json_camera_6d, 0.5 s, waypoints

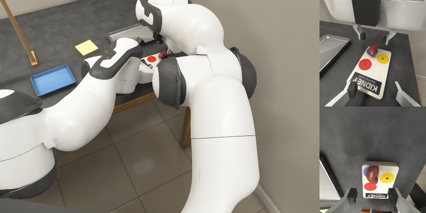R 20 -252 1055, -12 62 77, 48 72 -50, 54. L -65 -174 1016, 60 -23 77, 72 57 -40, 54. Camera 1557, 2 -59 -81
{"right": {"position": [0.020, -0.252, 1.055], "rotation": [0.870, -0.313, 0.381, 0.479, 0.718, -0.505], "gripper": 0.054}, "left": {"position": [-0.065, -0.174, 1.016], "rotation": [0.341, -0.793, -0.505, 0.722, 0.565, -0.399], "gripper": 0.054}}

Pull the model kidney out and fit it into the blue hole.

{"right": {"position": [0.051, -0.264, 0.980], "rotation": [0.869, -0.312, 0.383, 0.480, 0.717, -0.505], "gripper": 0.054}, "left": {"position": [-0.107, -0.188, 0.955], "rotation": [0.360, -0.777, -0.516, 0.676, 0.598, -0.430], "gripper": 0.054}}
